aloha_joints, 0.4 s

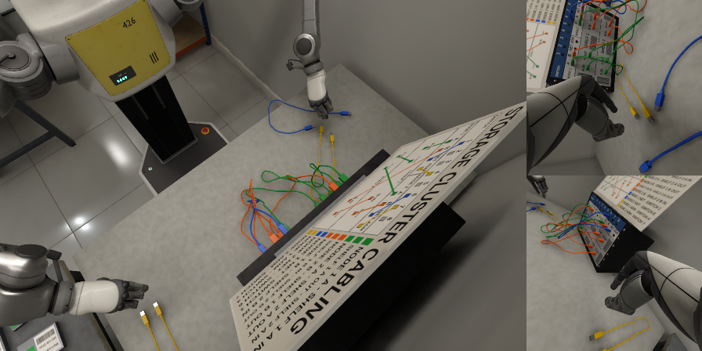R joints 70 89 -82 111 121 -23 -30, 621 -347 193, 13 21 -97, 66 71 25, 8, tips 16 34 134, 17 68 135, 7 47 80, -11 43 71. L joints 49 100 -96 117 -39 -18 84, 520 453 105, 46 34 -82, -67 74 -6, 14, tips 15 -29 134, 17 -72 135, 7 -47 80, -11 -43 71. Torso joints 695. Base. Camera 829 -98 941, -29 24 -93, 65 76 -1
[0.856, 1.743, -1.674, 2.050, -0.685, -0.313, 1.472, 0.14, 0.015, -0.029, 0.134, 0.017, -0.072, 0.135, 0.007, -0.047, 0.080, -0.011, -0.043, 0.071, 1.216, 1.550, -1.423, 1.938, 2.118, -0.404, -0.530, 0.07, 0.016, 0.034, 0.134, 0.017, 0.068, 0.135, 0.007, 0.047, 0.080, -0.011, 0.043, 0.071, 0.695, 0.000, 0.000, 0.000]

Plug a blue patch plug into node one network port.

[0.727, 1.718, -1.642, 1.896, -0.833, -0.450, 1.561, 0.14, 0.015, -0.029, 0.134, 0.016, -0.072, 0.135, 0.007, -0.047, 0.079, -0.011, -0.043, 0.071, 1.216, 1.550, -1.423, 1.937, 2.118, -0.405, -0.530, 0.08, 0.016, 0.034, 0.134, 0.017, 0.069, 0.136, 0.007, 0.048, 0.080, -0.011, 0.044, 0.070, 0.695, 0.000, 0.000, 0.000]
